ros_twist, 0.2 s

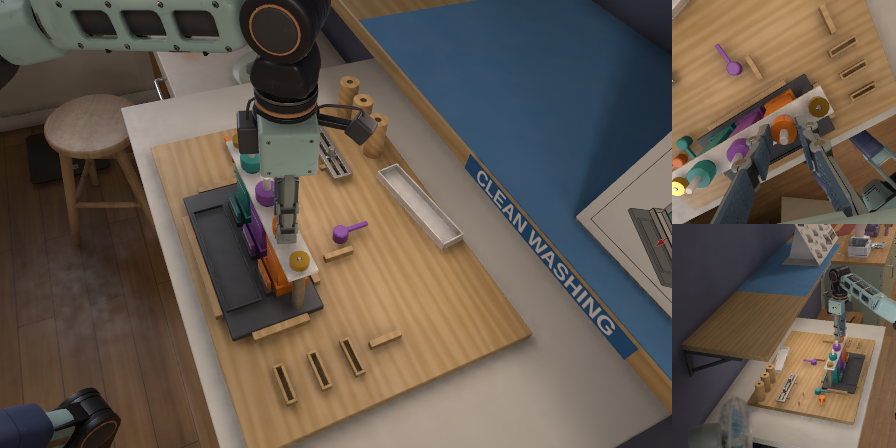R 514 -85 170, -1 0 -100, -58 -82 0, 33. Base. Camera 251 -398 671, 48 41 -78, 72 -69 8

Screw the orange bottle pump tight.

twist: {linear: {x: -0.002, y: 0.001, z: 0.000}, angular: {x: 0.00, y: 0.00, z: 0.00}}
gripper: {position: 0.025}
cmd_vel: {linear: {x: 0.000, y: 0.000}, angular: {z: 0.00}}
